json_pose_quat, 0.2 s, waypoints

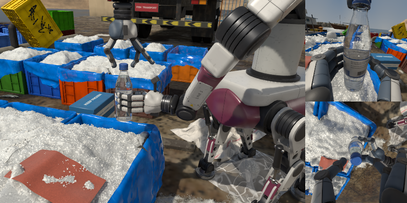R 582 -196 608, 0 2 -100, -97 25 1, 48, tips 0 -33 145, 23 99 133, 0 32 147, -23 97 134. L 577 -191 482, 66 -75 -1, -75 -66 0, 56, tips 0 37 144, 23 -37 147, 0 -37 147, -23 -37 147. Camera 906 589 809, -46 -80 -38, -88 48 4
{"right": {"position": [0.582, -0.196, 0.608], "rotation": [0.004, -0.611, 0.791, 0.009], "gripper": 0.048, "thumb": [0.000, -0.033, 0.145], "index": [0.023, 0.099, 0.133], "middle": [0.000, 0.032, 0.147], "ring": [-0.023, 0.097, 0.134]}, "left": {"position": [0.577, -0.191, 0.482], "rotation": [0.293, 0.646, -0.292, 0.641], "gripper": 0.056, "thumb": [0.000, 0.037, 0.144], "index": [0.023, -0.037, 0.147], "middle": [0.000, -0.037, 0.147], "ring": [-0.023, -0.037, 0.147]}}

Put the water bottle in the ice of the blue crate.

{"right": {"position": [0.582, -0.198, 0.632], "rotation": [0.005, -0.611, 0.791, 0.008], "gripper": 0.049, "thumb": [0.000, -0.034, 0.145], "index": [0.023, 0.102, 0.130], "ring": [-0.023, 0.102, 0.129]}, "left": {"position": [0.576, -0.192, 0.482], "rotation": [0.294, 0.647, -0.296, 0.639], "gripper": 0.042, "thumb": [0.000, 0.015, 0.139], "index": [0.023, -0.023, 0.145], "middle": [0.000, -0.023, 0.145], "ring": [-0.023, -0.024, 0.145]}}
